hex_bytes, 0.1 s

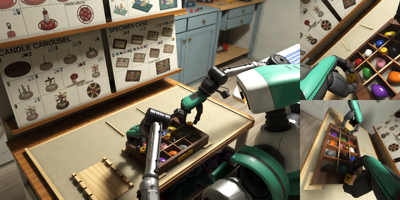R 172 635 912, -1 100 1, -96 0 -28, 30, tips 15 24 124, 24 69 126, 6 69 125, -10 41 64, -22 40 58. L -19 639 747, 1 100 0, 56 -1 -83, 29, tips 15 -25 124, 23 -69 125, 6 -69 125, -10 -40 65, -22 -39 59. Base. Camera 709, 0 50 87, 100 -1 0

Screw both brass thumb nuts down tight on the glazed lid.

7F97FE802803800579B0D80080080080080080080080080080080080080B7FD80D7FC7FD80180280955FB21800800800800800800800800800800800800800800800800800800
